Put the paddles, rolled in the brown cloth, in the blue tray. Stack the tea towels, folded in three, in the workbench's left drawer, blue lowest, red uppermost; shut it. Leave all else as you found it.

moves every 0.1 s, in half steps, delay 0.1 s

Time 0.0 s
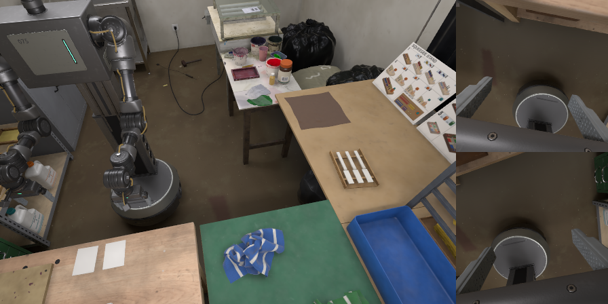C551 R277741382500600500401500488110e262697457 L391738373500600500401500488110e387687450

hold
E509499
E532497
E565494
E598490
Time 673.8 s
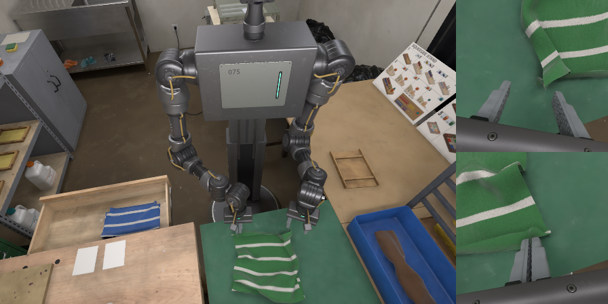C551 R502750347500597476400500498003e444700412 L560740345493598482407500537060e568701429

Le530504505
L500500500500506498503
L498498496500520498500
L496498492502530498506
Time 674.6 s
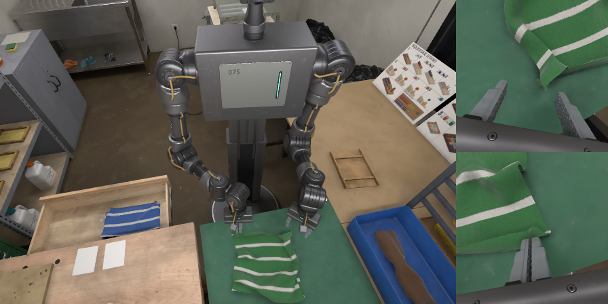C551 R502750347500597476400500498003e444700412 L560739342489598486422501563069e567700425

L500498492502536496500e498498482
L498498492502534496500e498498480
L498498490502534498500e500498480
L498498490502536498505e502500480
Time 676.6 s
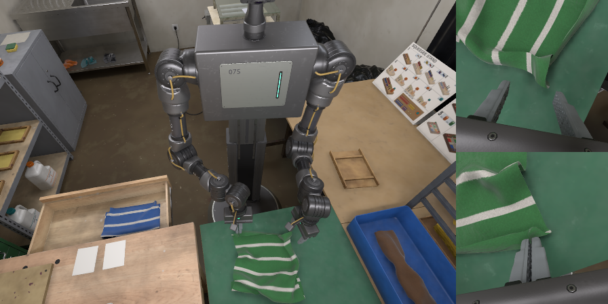C551 R502750347500597476400500498003e444700412 L557738341486599496473500596055e568700419

L492514510
L496528504
L498534502
L498530500
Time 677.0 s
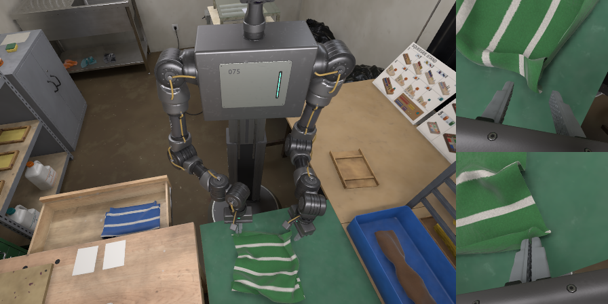C551 R502750347500597476400500498002e444700412 L556742342486599495471500596052e568700421

L498516500
L500504502500500502497
L500500502500500502486
L500500500500500500500
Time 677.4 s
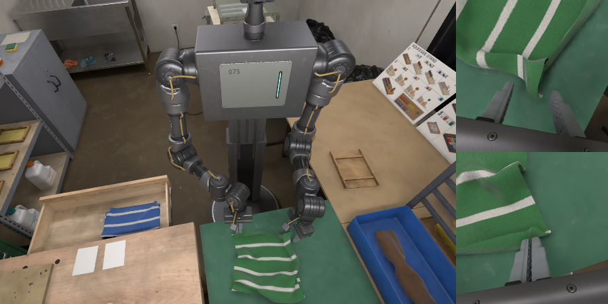C551 R502750347500597476400500498003e444700412 L556745342485599496471500596052e568700422

hold
hold
hold
hold
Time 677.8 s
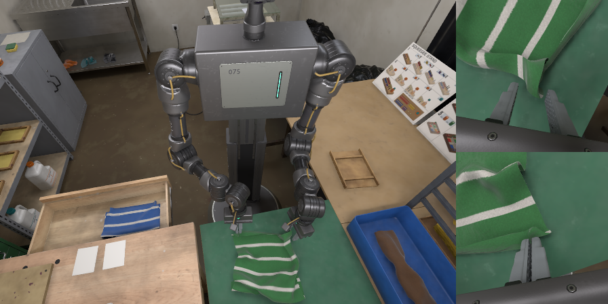C551 R502750347500597476400500498003e444700412 L556745342486599496471500596038e568700422

L500500500500500500489
hold
L500500500500500500488
hold
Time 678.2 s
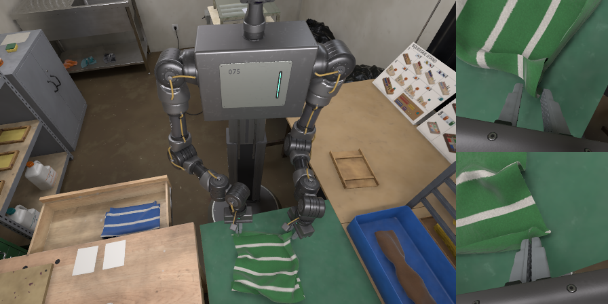C551 R502750347500597476400500498003e444700412 L556745342486599496471500596015e568700422

hold
hold
L500500500500500500494
hold
L500500500500500500497
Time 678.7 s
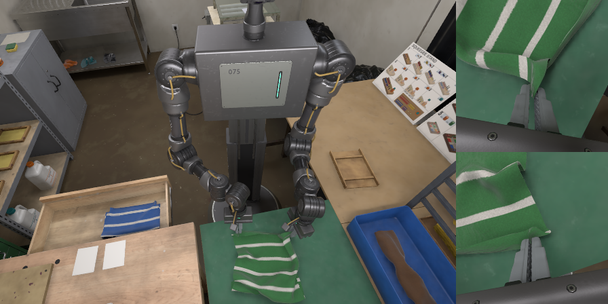C551 R502750347500597476400500498002e444700412 L556745342486599496471500596008e568700422

hold
L500498500500500500506
hold
L500500500
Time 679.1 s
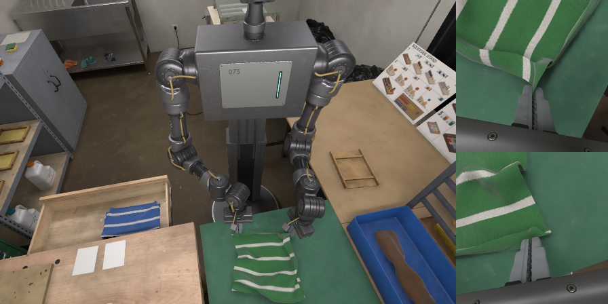C551 R502750347500597476400500498002e444700412 L556745342486599496471500596003e568700422

L500500500500500500497
hold
hold
hold
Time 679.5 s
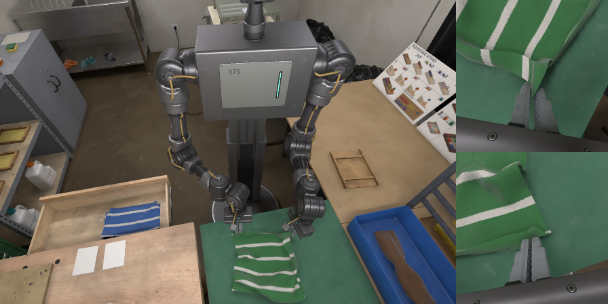C551 R502750347500597476400500498002e444700412 L556745342486599496471500596006e568700422

L500500500500500500506
hold
hold
L500500500500500500492
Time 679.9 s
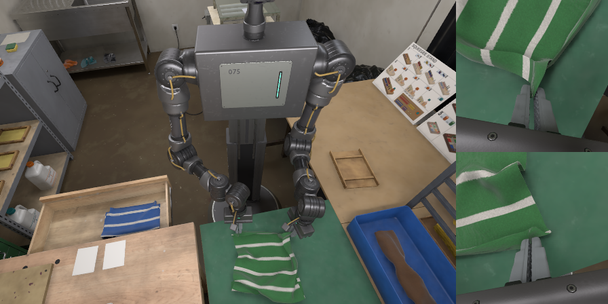C551 R502750347500597476400500498002e444700412 L556745342486599496471500596008e568700422

hold
hold
hold
hold
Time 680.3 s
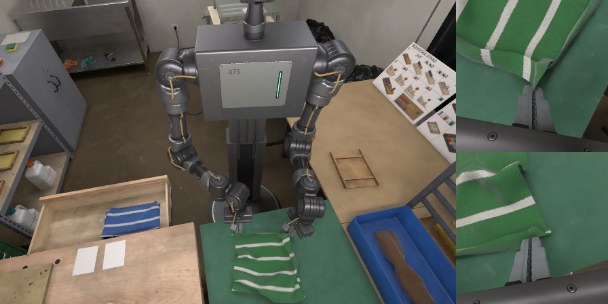C551 R502750347500597476400500498002e444700412 L556745342486599496471500596003e568700422

hold
L506500494
L510500488
L512498486
L512498486
L512498486
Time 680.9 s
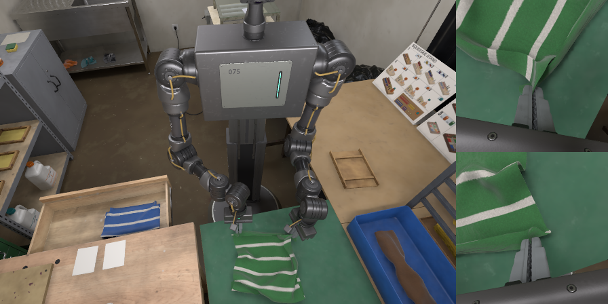C551 R502750347500597476400500498003e444700412 L558745340486599496471500596003e568700420

L512498486
L508500492
hold
hold
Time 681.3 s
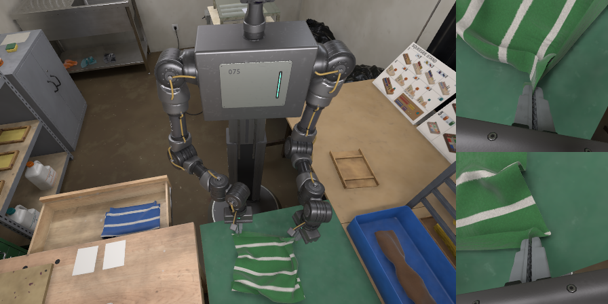C551 R502750347501597476400500498003e444700412 L560745337485599496471500596003e568700417

hold
L508498498
L516498496
L520498496
L518498496
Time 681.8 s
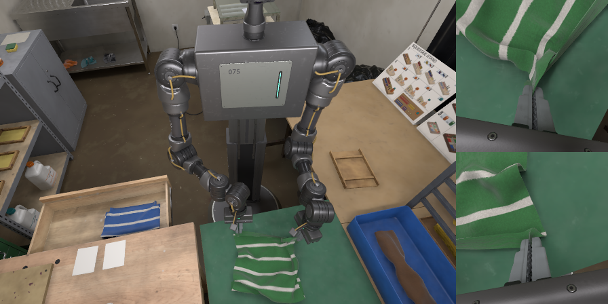C551 R502750347501597476400500498003e444700412 L562745337485599496471500596003e568700417

L514498498
hold
hold
hold
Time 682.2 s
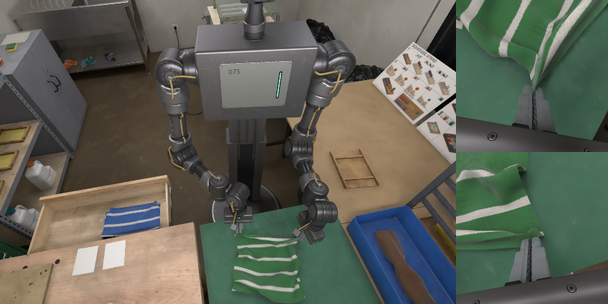C551 R502750347501597476400500498003e444700412 L564744337485599496471500596002e568699416

hold
L506500498
L512498496
L510498498
hold
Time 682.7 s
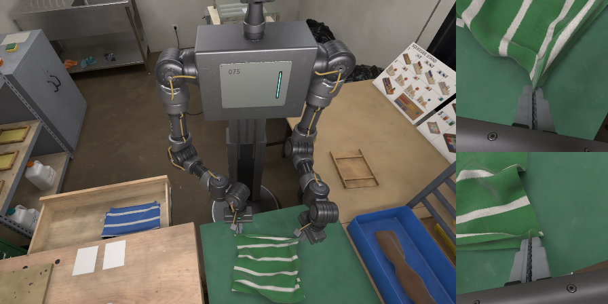C551 R502750347501597476400500498003e444700412 L565744337485599496471500596002e568699416

hold
hold
L498506492
L494514484
L490516482
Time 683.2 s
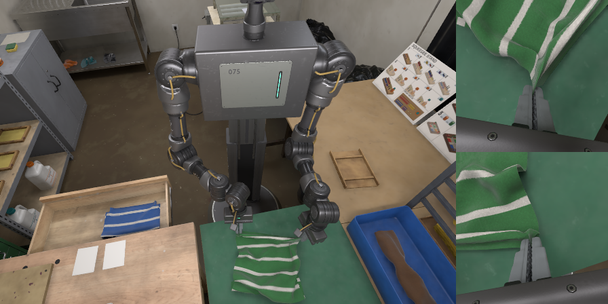C551 R502750347501597476400500498003e444700412 L565745336485599496471500596002e568699414

L490516482
L492514484
L494514486
L496514486
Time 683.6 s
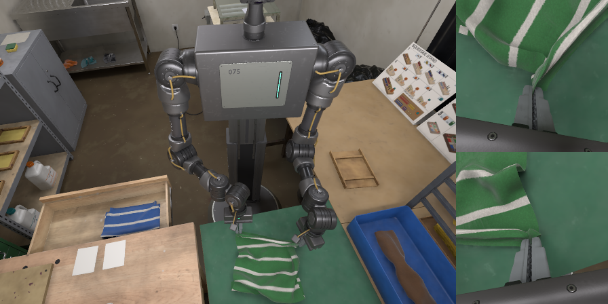C551 R502750347501597476400500498003e444700412 L563749332486599496471500596002e568699411

L498514486500500500513
hold
hold
L500502500
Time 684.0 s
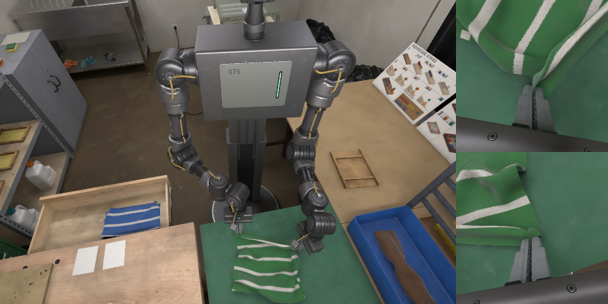C551 R502750347501597476400500498002e444700412 L562751330485599496471500596008e568698410

L498500500500500500515
hold
L500500500
hold
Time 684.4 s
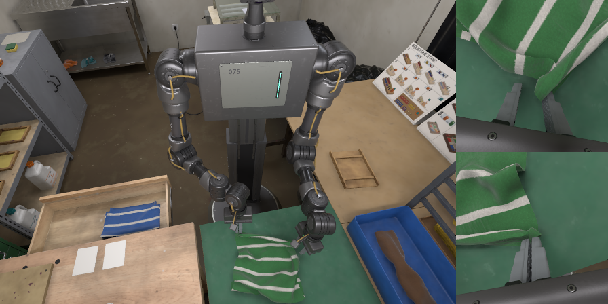C551 R502750347500597476400500498002e444700412 L562751330485599496471500596030e568698409

L500498502500498500503
L500488504500488500500
L502476504500478500503
L502470504500474500500
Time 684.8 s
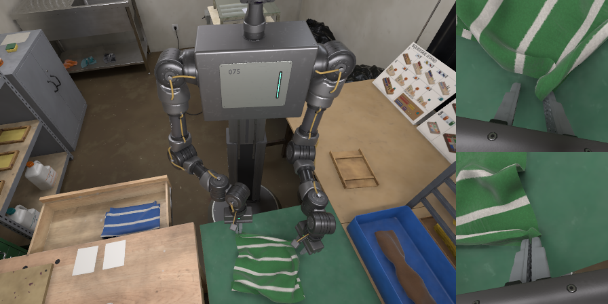C551 R502750347500597476400500498002e444700412 L562749330486599495466500594037e569699411

L502470504500474500504
L502472504500474500500
L502474506500474500500
L500486514500472500500
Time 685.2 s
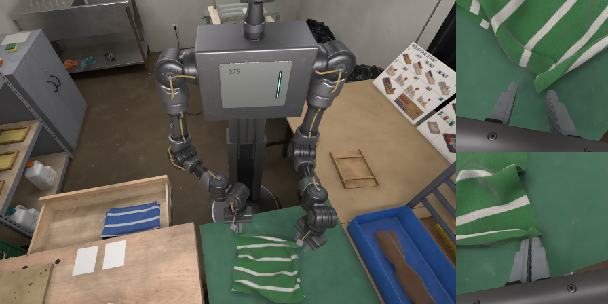C551 R502750347500597476400500498002e444700412 L563744331487599492450500586040e570699412

L500496518500468500500
L502500520500466500500
L502502522500466500504
L500502522500468500500
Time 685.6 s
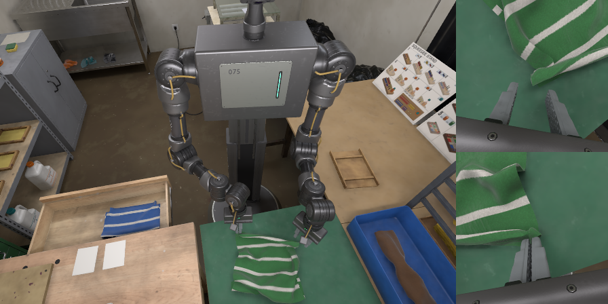C551 R502750347500597476400500498002e444700412 L563742334489599489431500572040e574700416

L500502522500468500505
L502502520500468500500
L502502520500468500500
L500502522502468500500
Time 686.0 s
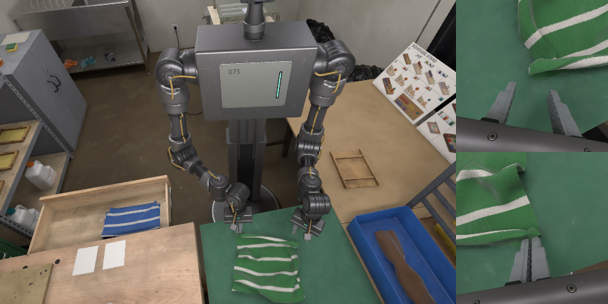C551 R502750347500597476400500498002e444700412 L563742339493599487414501550045e581701422

L500502522500468500503
L502500522500468500500
L502502522500468502500
L500502522500468502500
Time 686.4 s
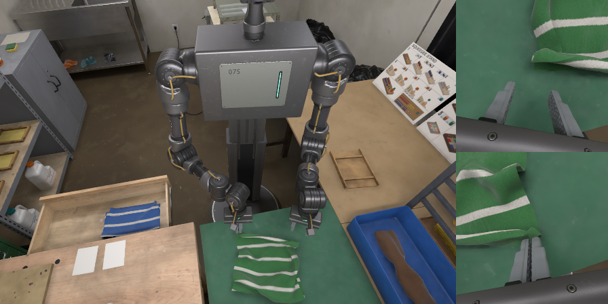C551 R502750347500597476400500498002e444700412 L563742344496599486405501530048e586701424

L500502520500470500500
L500500512500482500500
hold
L500500500
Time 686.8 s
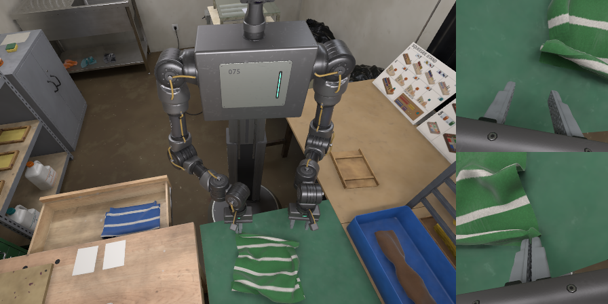C551 R502750347500597476400500498002e444700412 L563743348499599485401500510048e592701426

hold
hold
hold
hold
L492508486500498500500
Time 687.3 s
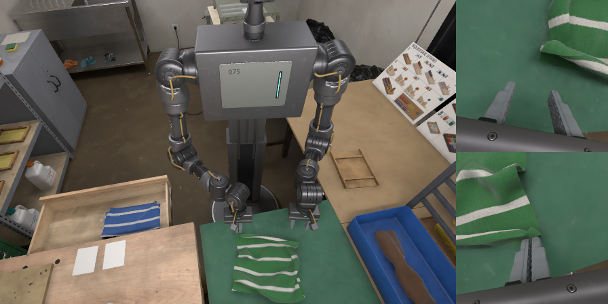C551 R502750347500597476400500498002e444700412 L563743348498599485401500510048e591701426

L484516472
L483518468
L483518468
L483518468
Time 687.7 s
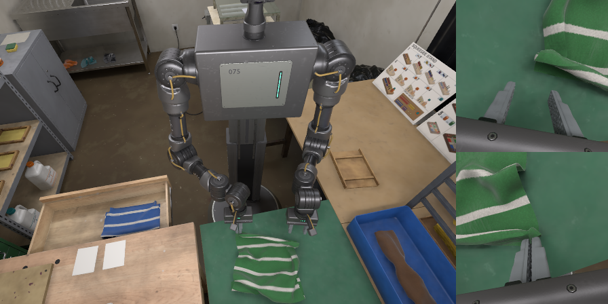C551 R502750347500597476400500498002e444700412 L560746342499599485400500509048e586701421

L484518472
L490518482
L496520494
L500520500
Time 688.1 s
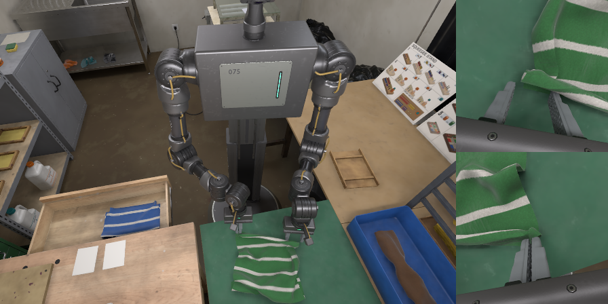C551 R502750347500597476400500498002e444700412 L558750337499599485400500509048e583701418

L500518504
R500500504 L502512512500498500500
R500500506 L502504520500494500500
R498500506 L502500522500494500500
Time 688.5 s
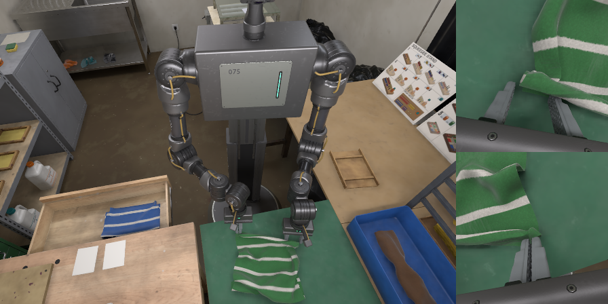C551 R502750347500597476400500498002e444700412 L558753338499599485400500509048e581701419

R498502506 L502500524500494500500
R500502508 L502500524500494500500
R500500508 L502500524500494500500
R500500506 L502500524500494500500
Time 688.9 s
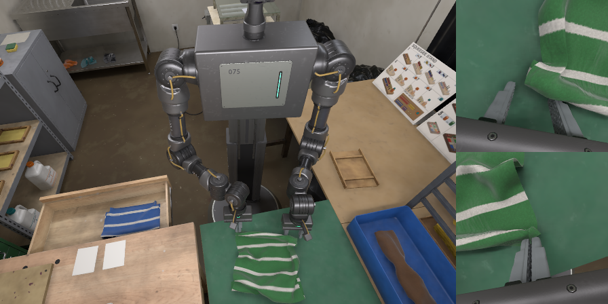C551 R501750349500597476400500498002e443700412 L558754343499599485400500504048e585701423

R500500506 L502500524500494500500
R500500506 L502500524500494500500
R498500506 L502500524500494500500
R498502506 L502500524502494500500
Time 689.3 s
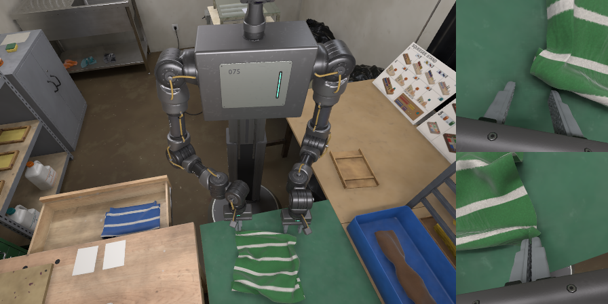C551 R501750350500597476400500498002e442700413 L559753349500599485400500499048e589701427

R500502506 L502500524502494500500
R500500506 L502500524500494500500
R498500506 L502500522500494500500
L500500514
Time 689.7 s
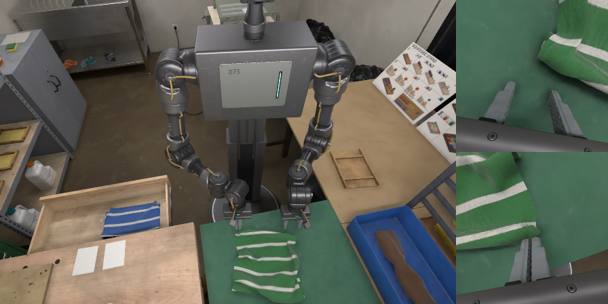C551 R501751351500597476400500498002e441700414 L559754354501599485400500495048e592701430

R500500502
hold
hold
L498480494500500500492
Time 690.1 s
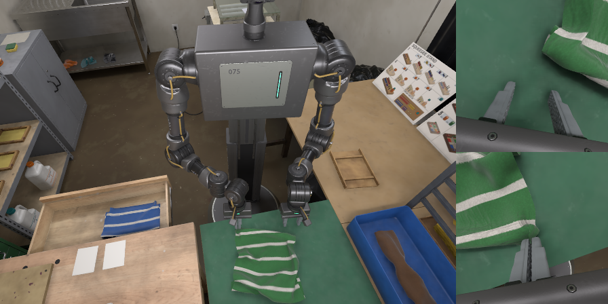C551 R501751352500597476400500498002e441700414 L559754356501599485400500493048e593701431

L496460490500500500482
L496452486e531496459
L496458484500500500488
L493472462498504500500
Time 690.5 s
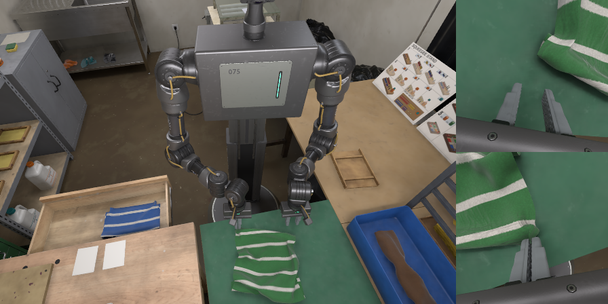C551 R501751352500597476400500498002e441700414 L558746353501599485400500493025e599700423

L487486440496506500495
L485494428494508500500
L487494426494510500495
L487494428494510500500
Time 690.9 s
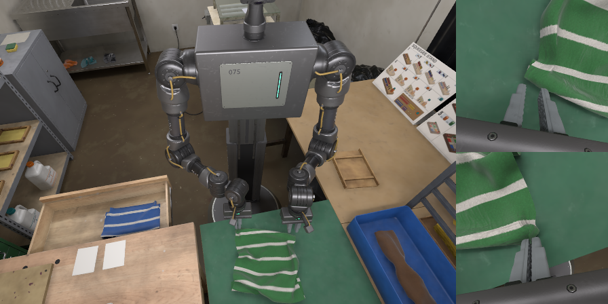C551 R501751352500597476400500498002e441700414 L556743340500598482400500498014e590700414

L489496434492508500500
L493510458
L498526484
L500532498
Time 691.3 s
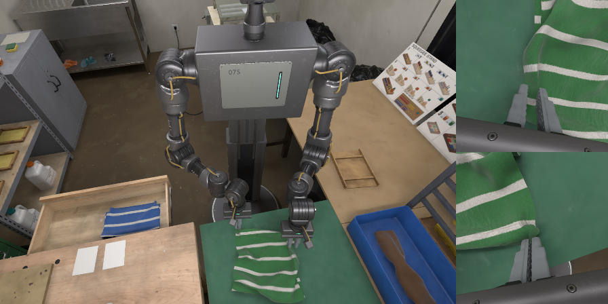C551 R501751352500597476400500498002e441700414 L554743329500598479400500503014e584700410

L500532502
L500534500
L500532496
R500500492 L504518488
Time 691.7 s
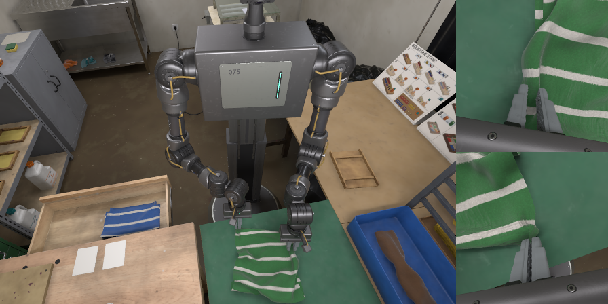C551 R501751352500597476400500498002e441700414 L554750328499598478400500503014e580700412

R500500484 L506508480
R500500480 L506502474
R500500480 L504500472
R500500480 L504498474
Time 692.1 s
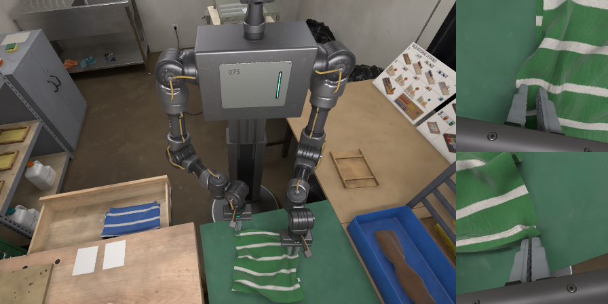C551 R501751349500597476400500498002e443700413 L555753324499598478400500503014e577699410

R500500482 L504498474
R498500482 L506498474
R498500482 L506500474
R500500482 L506500472
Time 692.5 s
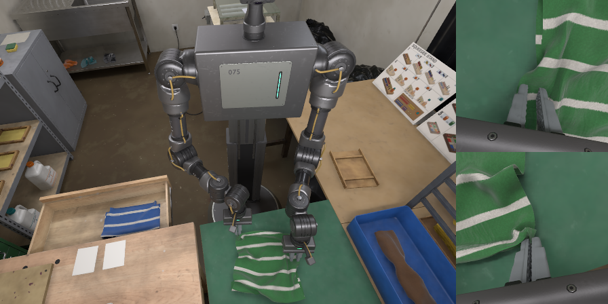C551 R501751345500597476400500498002e445700411 L556753318500598478400500503014e574698404

R500500480 L504500474
R500498480 L504500476
R500498480 L504498474
R500500482 L504498474
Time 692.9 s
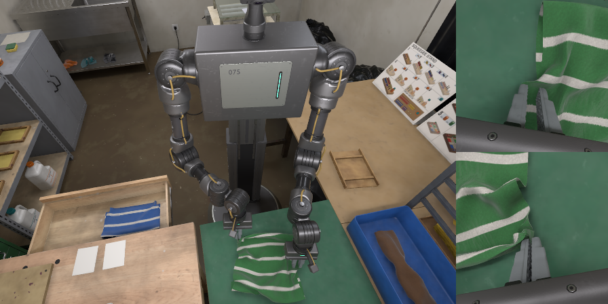C551 R501751340501597476400500498002e447700408 L557753312500598478400500503014e573696399

R498500482 L506498472
R498500480 L506500474
R500500480 L504500474
R500500480 L504500474
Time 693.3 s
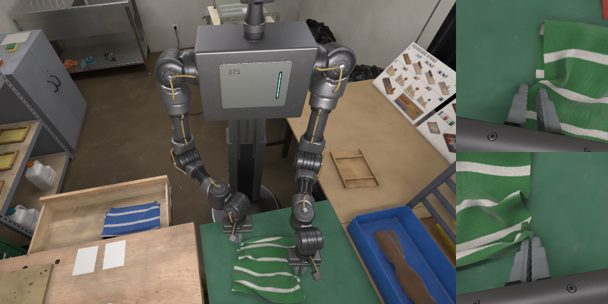C551 R501751336500597476400500498002e449699406 L558753307500598478400500503014e571694393

R500500482 L504500476
R500500490 L504500486
hold
hold
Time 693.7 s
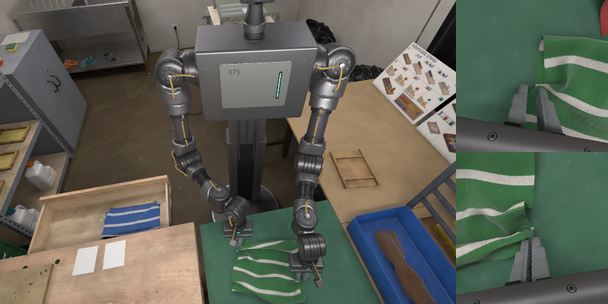C551 R501751333500597476400500498002e450699405 L559753303499598478400500503014e571693390

R500500500 L500500500
hold
L500498500500500500508
L502482504
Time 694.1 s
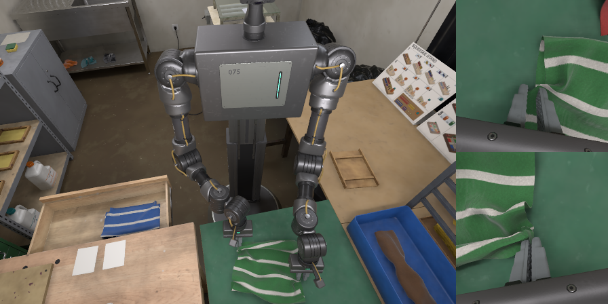C551 R501751333500597476400500498002e450699405 L559753303500598478400500503014e571693390

L502464510500500500511
L502454512
L502456516500500500505
L501470536502500500500
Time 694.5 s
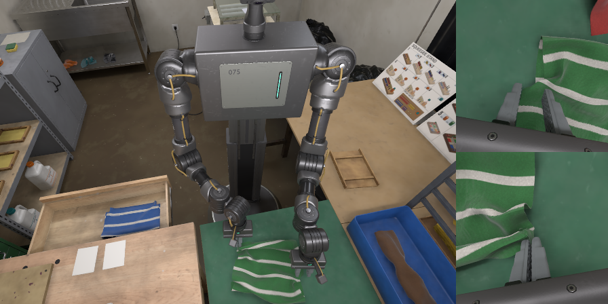C551 R501751333500597476400500498002e450699404 L560744305500597478400500503035e574694393

L499486556504500500505
L497490568
L497490570502500500505
L499492570504500500500
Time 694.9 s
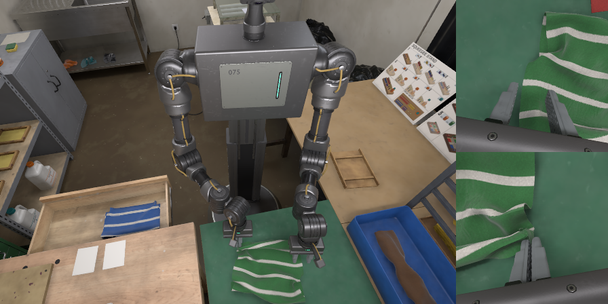C551 R501751333500597476400500498002e450699405 L559741317500598479400500503045e579697400

L499492568504500500505
L497492568504500500500
L497492564
L499494540
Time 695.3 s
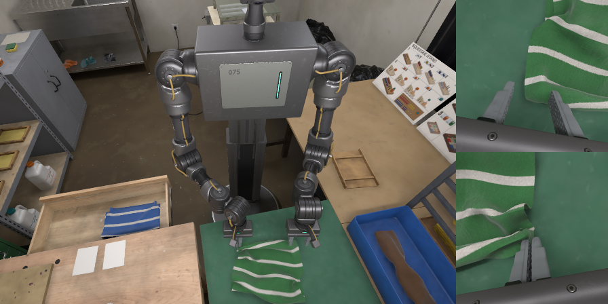C551 R501751333500597476400500498002e450699405 L558739332500598481400500503050e586700410

L500498514502500500500
hold
hold
hold
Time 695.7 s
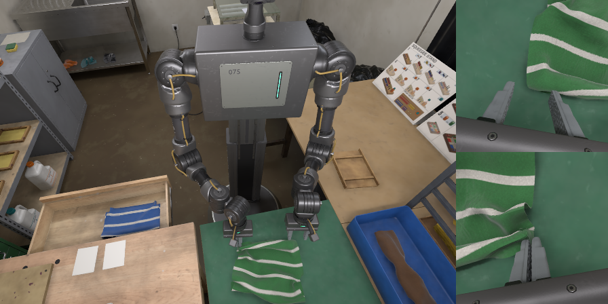C551 R501751333500597476400500498002e450699405 L558738335500598482400500503050e589700413

hold
hold
L502512474500496500500
L503526446498492500500
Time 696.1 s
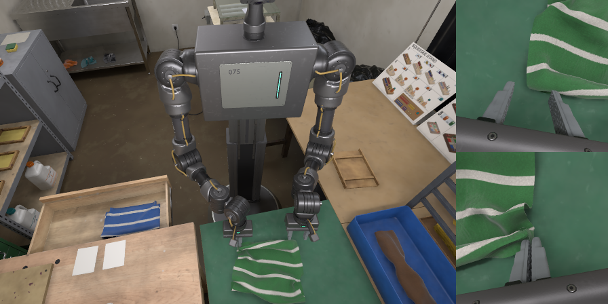C551 R501751333500597476400500498002e450699405 L559739335500598482400500502050e589700413

L501530434498490500500
L503530436498490500500
L503528436498490500500
L503528444498490500500
